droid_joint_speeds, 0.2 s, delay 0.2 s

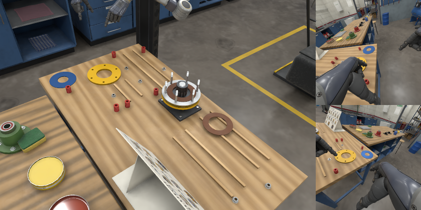R joints 49 76 -82 113 58 -66 67, 488 -75 193, -1 38 -92, 100 7 1, 72, tips 15 -12 123, 15 105 124, 6 44 74, -10 40 66, -21 38 60. L joints 50 65 -74 117 49 -79 65, 479 101 194, 2 -36 -93, -100 -2 -2, 71, tips 15 12 123, 15 -104 124, 6 -44 74, -10 -40 66, -21 -39 60. Torso joints 622. Base. Camera 1607 973 896, -65 -31 -70, -47 88 4

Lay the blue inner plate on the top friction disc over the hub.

[0.01, 0.00, 0.00, 0.00, 0.00, 0.01, -0.01, 0.25, 0.000, 0.000, 0.000, 0.000, 0.000, 0.000, 0.000, 0.000, 0.000, 0.000, 0.000, 0.000, 0.000, 0.000, 0.000, -0.01, 0.00, 0.00, 0.00, 0.00, 0.00, 0.01, 0.26, 0.000, 0.000, 0.000, 0.000, 0.000, 0.000, 0.000, 0.000, 0.000, 0.000, 0.000, 0.000, 0.000, 0.000, 0.000, 0.000, 0.140, -0.201, 0.36]
